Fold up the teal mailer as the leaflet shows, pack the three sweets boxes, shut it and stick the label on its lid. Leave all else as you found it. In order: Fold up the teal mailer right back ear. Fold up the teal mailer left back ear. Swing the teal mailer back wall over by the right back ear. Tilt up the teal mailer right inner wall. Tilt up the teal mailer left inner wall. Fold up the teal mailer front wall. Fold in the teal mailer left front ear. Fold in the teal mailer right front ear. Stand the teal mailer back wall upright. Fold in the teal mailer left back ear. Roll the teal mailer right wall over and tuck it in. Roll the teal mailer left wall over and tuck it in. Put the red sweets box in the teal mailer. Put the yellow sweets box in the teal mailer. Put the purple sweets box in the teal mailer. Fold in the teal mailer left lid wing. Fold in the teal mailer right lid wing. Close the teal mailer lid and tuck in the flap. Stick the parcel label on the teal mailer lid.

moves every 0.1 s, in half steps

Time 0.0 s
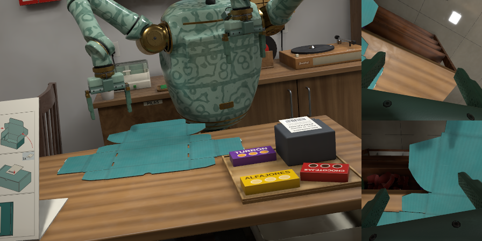C516 R431591620501600500595499531110e410488671 L545561628501600500595500532110e609502661

hold
hold
R501500498498498499500
R499502493494494500500
R498504488490490498500
R501506483486486496500 L499498502
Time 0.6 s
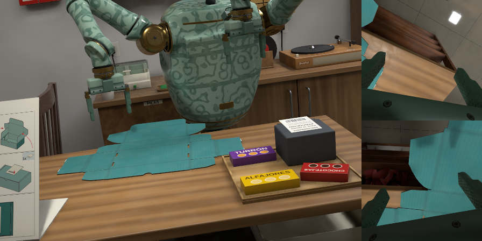C516 R431592618502600496593500536110e409489672 L545561628501600500595500532110e609502661

R503506477482480497500e474528515
R506508470477476497500e468536519
R510508465476472496500e466540518
R517506459472468495500e467546516
R526504453465462496500e465552516
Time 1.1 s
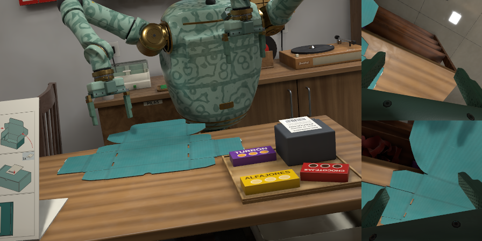C516 R434594609510596475582506557110e401499676 L545561628500600500595500532110e609502661

R537500448460458496500e465558511
R550494443456454497500e466564508
R564484440451448497500e470570500
R581474436444444498500e473576493
R594458437439442500500e479576483
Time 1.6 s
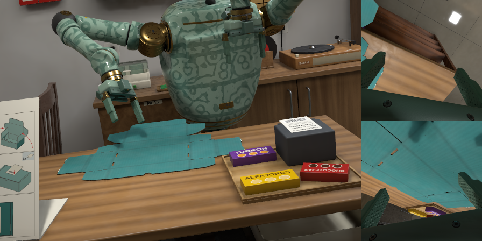C516 R451590594531578445549536579110e393516677 L545561628500600500595500532110e609502661

R607444441433440500500e485576474
R620424446427438498500e490572468
R626406458424438496500e498568458
R629392472420440494500
R626382490419440492500
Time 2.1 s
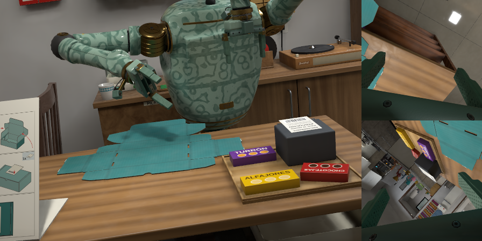C516 R483567583568533435512583554110e391534667 L545560628501600500595500532110e609502661

R621382512419438492500
R612386534421436493500
R603400554424432494500
R590420570428430500500
R578448583433430509500e527508440
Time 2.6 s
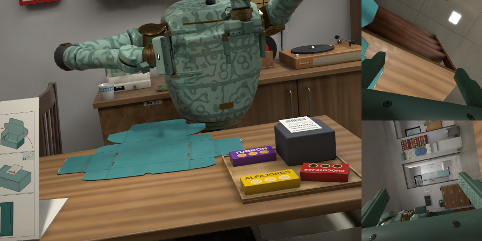C516 R510543596597498477501600492110e396542652 L545561628501600500595499532110e609502661

R562476589437432517500e531494441
R548502587439432526500e532486444
R531528576444436535500e533482447
R514548560448440541500e537474448
R497558542452446547500
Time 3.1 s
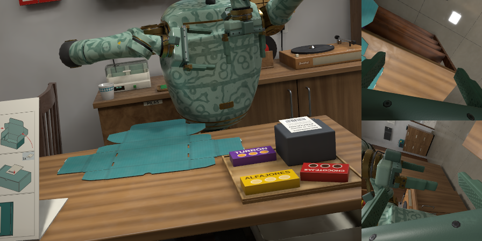C516 R518549615592527530494581442110e404538639 L545561628501600500595499532110e609502661

R482560523454454552500
R470558505457462556500
R461552486461468557500
R453542472465476557500e536452472
R450530464468484556500
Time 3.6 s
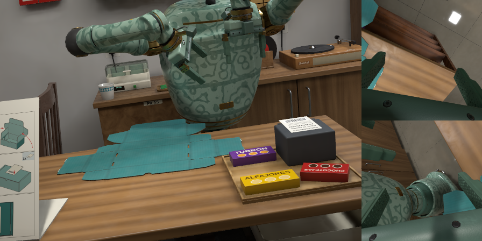C516 R509562612555577533483549414110e414529630 L545561628501600500595499532110e609502661

R448518459469490554500
R449506457472496551500
R451496458476502546500
R454488459478504541500e523468492
R459482463479506535500
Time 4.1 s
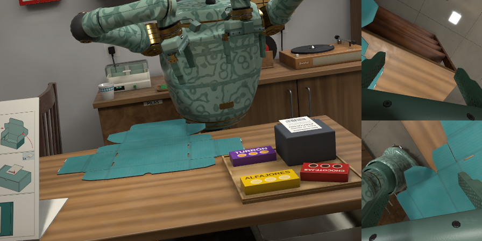C516 R496561600519597513470518406110e420518627 L545560628501600500595500532110e609502661

R465482470483506530500
R471482475485506524500
R478482480488506519500
R484486487492506514500e509488499
R488490493494504508500e508496497
